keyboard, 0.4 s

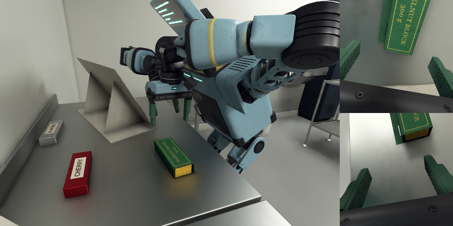R -10 269 681, 26 74 -62, -93 1 -38, 78. L 4 247 552, -1 100 1, -92 -1 -39, 100. Base. Camera 371, 0 38 93, 100 -1 0

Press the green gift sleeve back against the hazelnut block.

L> d8 r23 w3
